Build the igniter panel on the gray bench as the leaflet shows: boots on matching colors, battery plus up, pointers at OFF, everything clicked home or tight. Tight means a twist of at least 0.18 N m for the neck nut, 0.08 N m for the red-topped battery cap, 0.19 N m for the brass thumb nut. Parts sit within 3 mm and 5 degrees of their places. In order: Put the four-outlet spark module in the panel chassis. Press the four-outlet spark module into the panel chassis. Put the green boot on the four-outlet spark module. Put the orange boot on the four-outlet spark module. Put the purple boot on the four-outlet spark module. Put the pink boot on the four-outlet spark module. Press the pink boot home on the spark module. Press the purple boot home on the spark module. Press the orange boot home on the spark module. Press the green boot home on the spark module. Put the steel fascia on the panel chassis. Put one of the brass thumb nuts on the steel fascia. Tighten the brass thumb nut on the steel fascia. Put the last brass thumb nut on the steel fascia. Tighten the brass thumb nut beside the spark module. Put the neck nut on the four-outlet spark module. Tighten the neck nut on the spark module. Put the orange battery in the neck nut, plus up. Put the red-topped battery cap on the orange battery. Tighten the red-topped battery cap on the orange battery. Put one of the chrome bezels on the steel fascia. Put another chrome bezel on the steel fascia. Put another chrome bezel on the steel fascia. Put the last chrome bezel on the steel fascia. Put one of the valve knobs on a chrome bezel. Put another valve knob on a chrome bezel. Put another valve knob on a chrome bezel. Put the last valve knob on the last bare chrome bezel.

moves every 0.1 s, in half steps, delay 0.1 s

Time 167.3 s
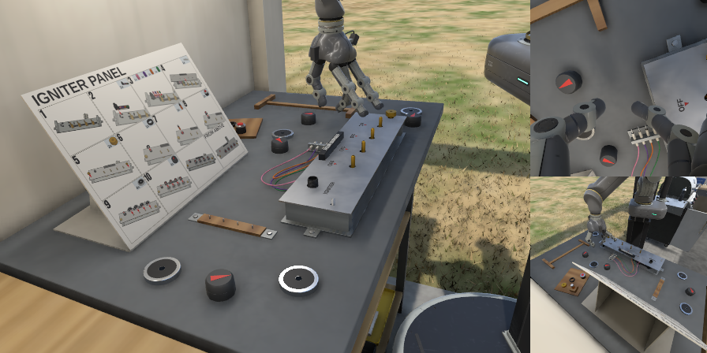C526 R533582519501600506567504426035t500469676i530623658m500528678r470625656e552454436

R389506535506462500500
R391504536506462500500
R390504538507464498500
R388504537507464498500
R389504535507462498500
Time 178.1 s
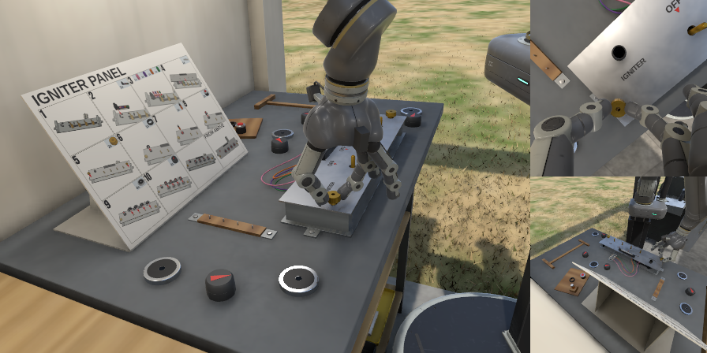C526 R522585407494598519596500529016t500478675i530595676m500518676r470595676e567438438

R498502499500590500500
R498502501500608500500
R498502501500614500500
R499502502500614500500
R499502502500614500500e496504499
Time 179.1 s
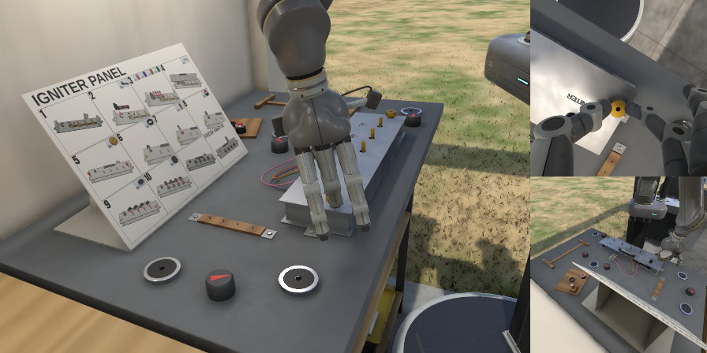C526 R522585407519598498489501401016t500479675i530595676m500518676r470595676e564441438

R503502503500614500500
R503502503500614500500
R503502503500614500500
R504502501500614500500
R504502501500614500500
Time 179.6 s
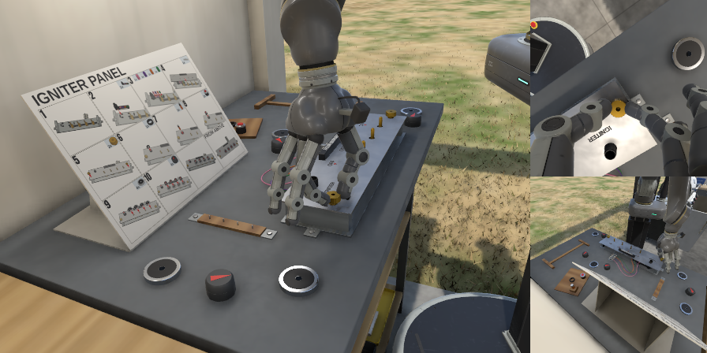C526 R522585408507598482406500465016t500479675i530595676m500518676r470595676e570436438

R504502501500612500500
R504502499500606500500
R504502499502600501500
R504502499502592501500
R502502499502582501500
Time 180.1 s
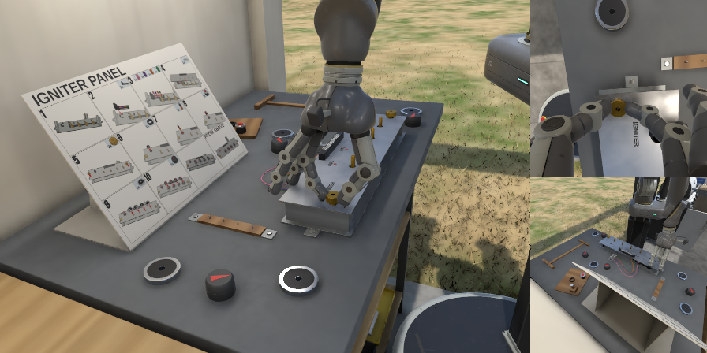C526 R522585408488598485423501563016t500478675i530595676m500518676r470595676e579431428

R502502499500576500500
R502502499502574501500
R502502499502574501500
R502502499502572501500e540524410
R502502499502576501500
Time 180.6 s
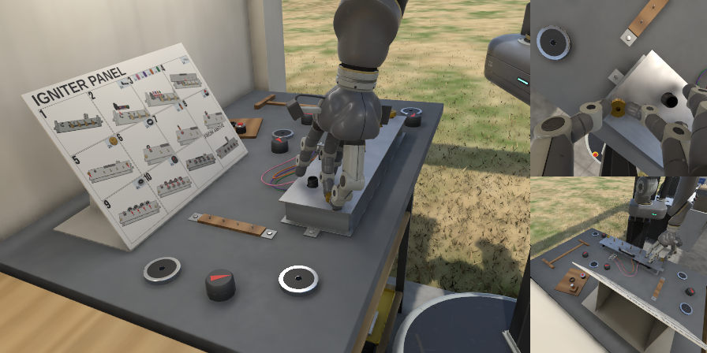C526 R522585408481598497488500599016t500478675i530595676m500518676r470595676e587433409

R501502498502580501500
R501502498502584501500
R501502498502592501500
R501502498502602499500
R501502498502608499500
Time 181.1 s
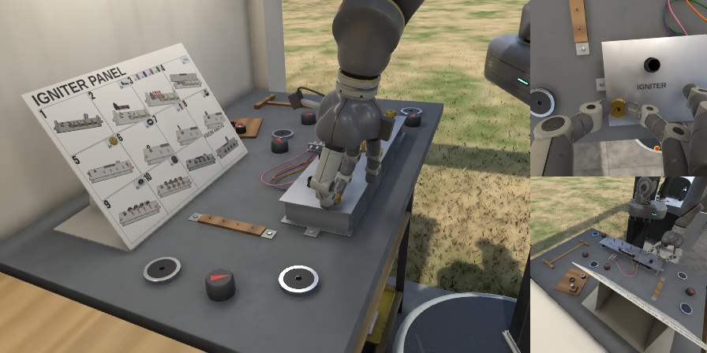C526 R522585407485598512563500578016t500478675i530595676m500518676r470595676e599445382

R498502499502612501500
R498502499500614500500
R498502501500612500500
R499502502501598498500e481580465
R499502502501576498500e488590463
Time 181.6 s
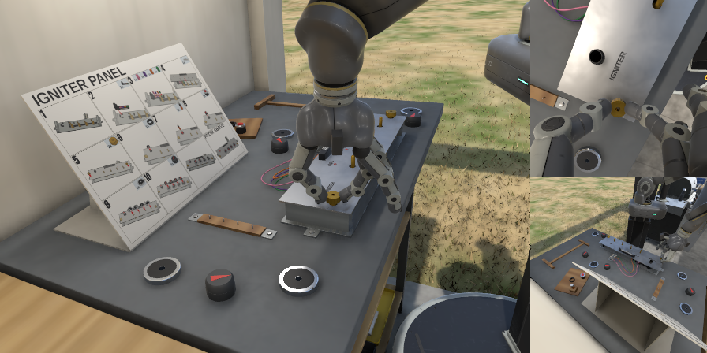C526 R522585407503598519598500481016t500478675i530595676m500518676r470595676e601469364

R500502500500546500500e496566474
hold
hold
R502502501498498501500t500522491m500466482e501506498
R501502502495496503500t500509497m500485494e506508495
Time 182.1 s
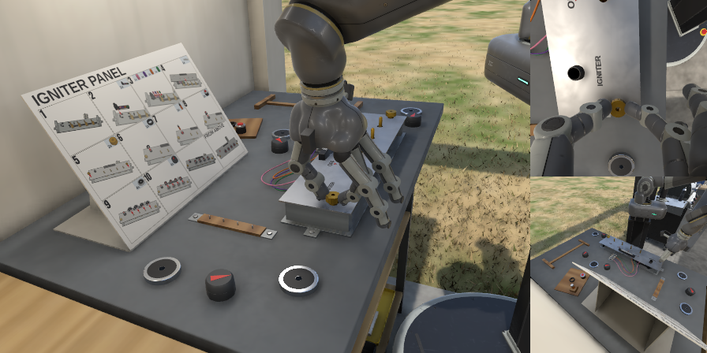C526 R522585407510598516584500446016t500478675i530595676m500518676r470595676e599481359

R501502502493494504500t500499500m500500501e506508495
R501502502493486504500t500498500m500502500
R502502501493466504500t500497500m500503500e507482504
R502500501491442501500t500496500m500503500e503454518
R501498502491420501500m500503500
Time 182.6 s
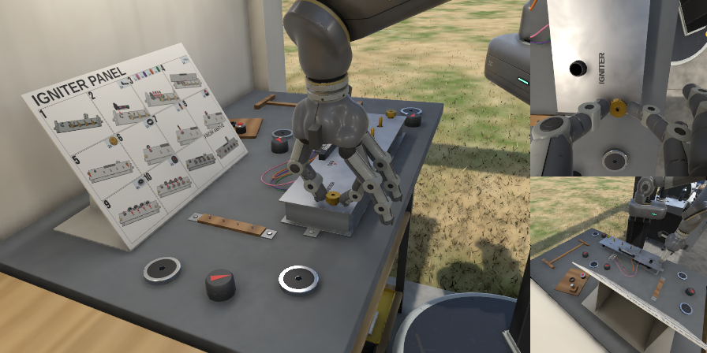C526 R522585407505599511591500458022t500476676i530595676m500521677r470595676e601481358

R501498502491404501500m500502500
R501498502492398500500i500508496m500502500r500509496
R499498502492396498500t500499500i500517491m500502500r500519490
R499500502493396496500t500499500i500519489m500502501r500520488
R499500502493396496500i500516489m500502501r500516489
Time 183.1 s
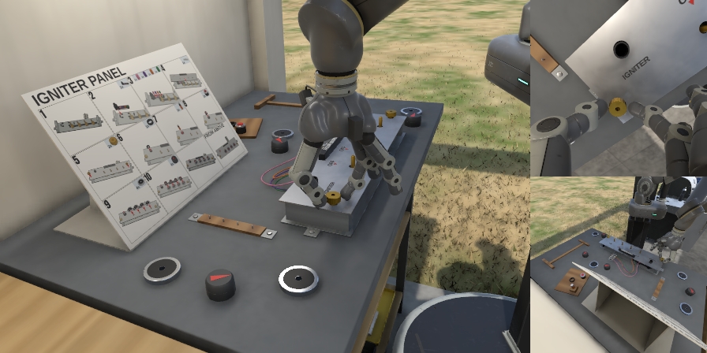C526 R522585407499600504589499546028t500473676i530602673m500524677r470603672e597461370

R500498500495394496500t500499500i500512491r500513490
R500498500499394498500i500510491m500501500r500509493
R500498500500392500500i500507494r500506495
R500500500498392499500i500504496
R500500500498392499500i500503498
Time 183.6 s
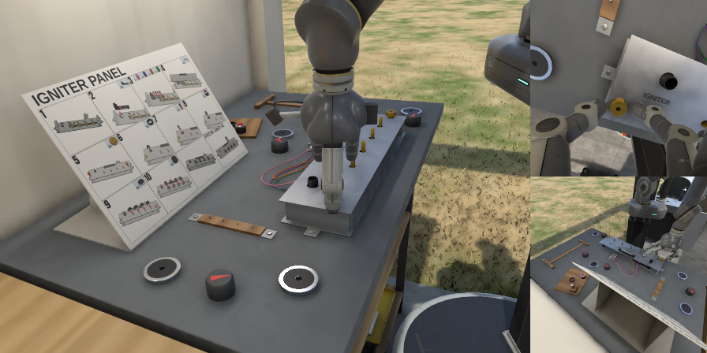C526 R522585407500600500506500600031t500472676i530622659m500526678r470623658e590447386

R500498500500392500500r500501499
R502498501500392500500
R502500501500392500500
R499500502500392500500e483484541
R499500502500392500500
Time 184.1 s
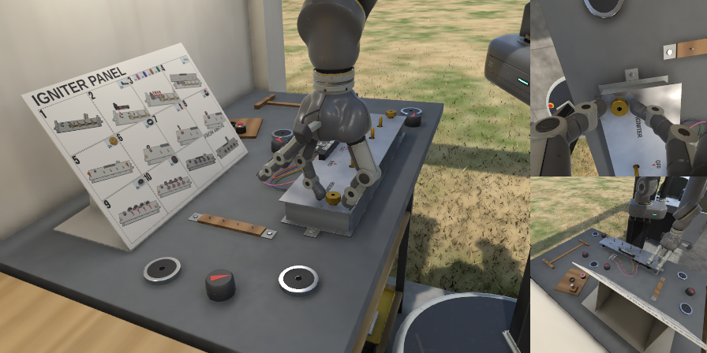C526 R522585407500600500416500554031t500472676i530625657m500526678r470624657e584439401

R500500500500392500500
R500498500501392498500
R500498500501392498500
R500500500498394499500
R500500500498394499500e487494536
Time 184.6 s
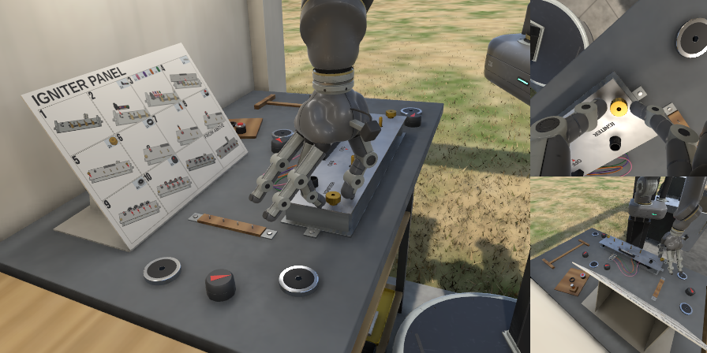C526 R522585407500600501412500452031t500472676i530625657m500526678r470625657e580436412

R499500502500392500500
R500500500500392500500
R500500500500392500500
R499500502500392500500
R500500500500392500500
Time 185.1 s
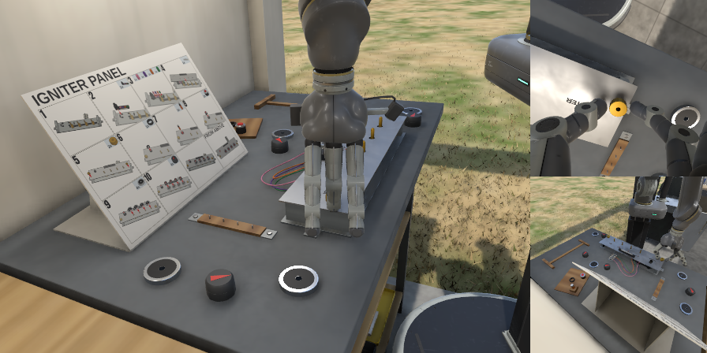C526 R522585407500600500498500400031t500472676i530625657m500526678r470625657e576434423

R500500500500392500500e488500532
R500500500501392498500
R502500501501392498500
R499500502498392499500
R499500502498392499500e488504534
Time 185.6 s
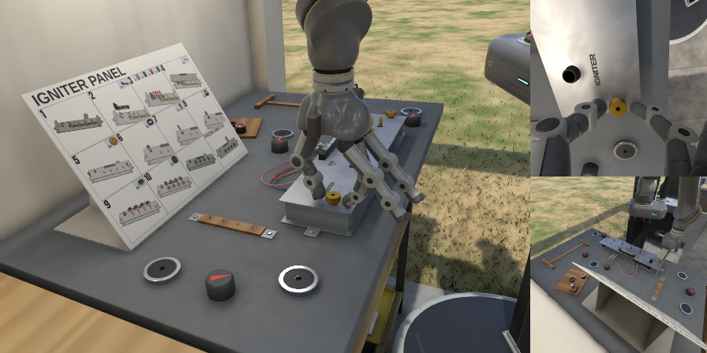C526 R522585407500600501586500449031t500472676i530625657m500526678r470625657e572435433

R500500500500394500500
R501500498500406500500e486508540
R500500500498424499500e482512553
R499500502498454499500e485510541
R500500500500484500500
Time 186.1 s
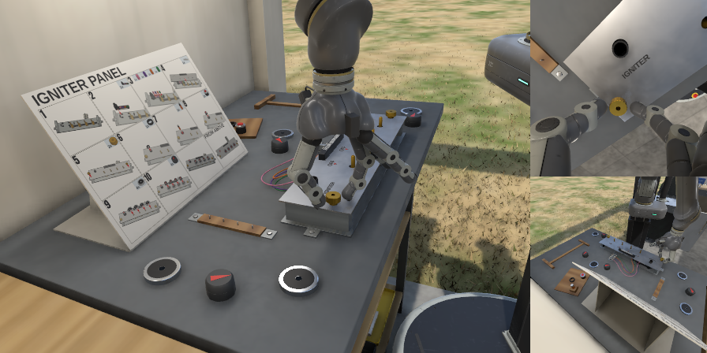C526 R522585407500600500592500540031t500472676i530625657m500526678r470625657e569437444

hold
hold
Rt500501500m500499500
R500498500t500509500m500490500e496502511
R501498498500502500500t500503500m500495499r500499501e495504515
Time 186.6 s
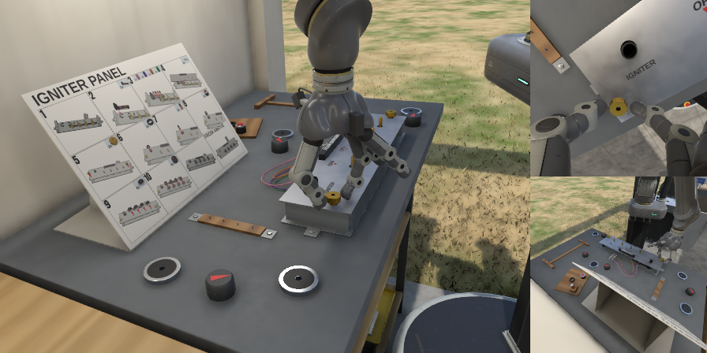C526 R522585408500600500589500546031t500472676i530625657m500526678r470625657e568437446

R500500500500506500500t500512497i500497503m500482494r500495505e496504511
R500500500500510500500t500503499i500499500m500495498r500500501e498504508
R500500500500516500500t500513496i500497502m500481493r500496503e498502508
R500500500500534500500t500522491i500495504m500467485r500496504
R500500500500556500500t500527488i500492506m500460479r500492506
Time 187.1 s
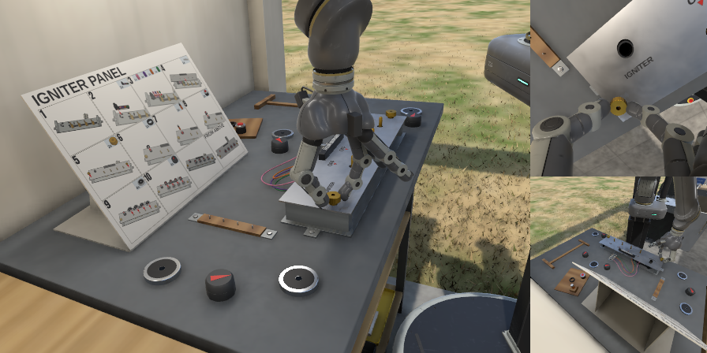C526 R522585407500600500592500539019t500477675i530622659m500520677r470622659e567438449

R500500500500582500500i500492506r500493505
R500500500500602500500i500492506r500492506
R500498500500610500500i500492505r500492505
R500500500500610500500i500492505r500492505
R499500502502610501500i500492505r500496503
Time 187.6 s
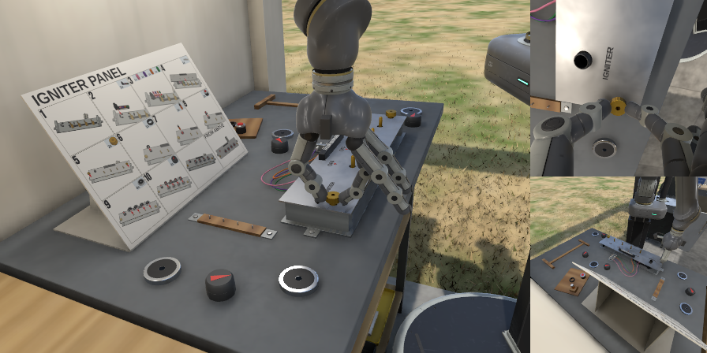C526 R522585407500600500591500459016t500478675i530612667m500518677r470610669e569436442

R502498501502612501500i500492505r500494503
R502500501500612500500i500492505r500496502
R502500501500610500500i500491504r500499500
R502500501500610500500i500493503r500497501
R502500501500610500500
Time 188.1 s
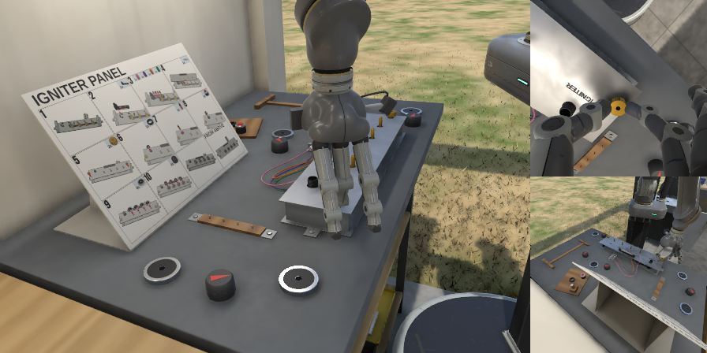C526 R522585407500600500507500400016t500478675i530599674m500518677r470602673e572435433

R502500501500610500500i500498501r500495502
R502500499501612498500r500495502
R502500499501612498500
R502500499502610501500
R502500499502610501500
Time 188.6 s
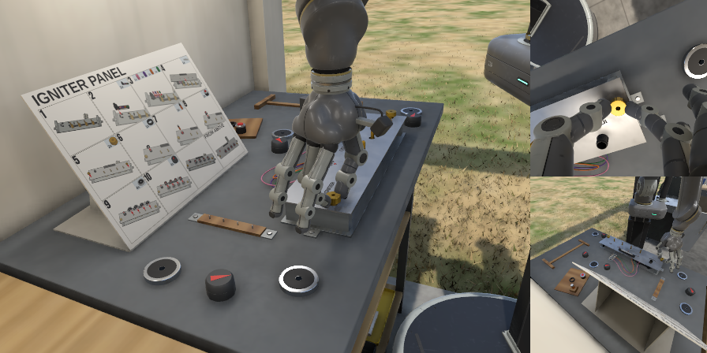C526 R522585408501600500415500447016t500478675i530595676m500518677r470597675e576435423

R503500497500610500500
R503500497500610500500e518506455
R503500497500610500500
R501500496500610500500
R501500496500610500500
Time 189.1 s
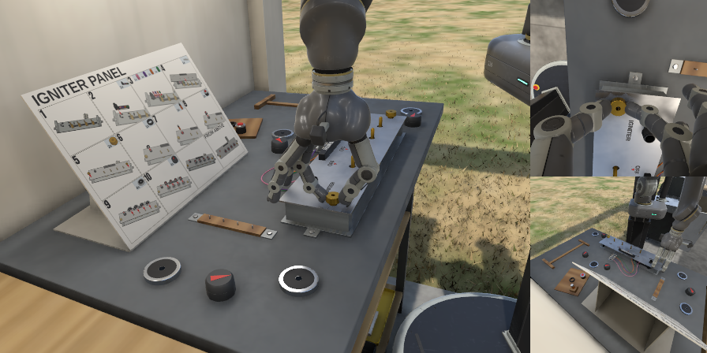C526 R522585408500600500413500549016t500478675i530594676m500518677r470596676e580436412

R501500496500610500500
R501500498500610500500
R501500498500610500500
R501500498500612500500
R499500498500612500500
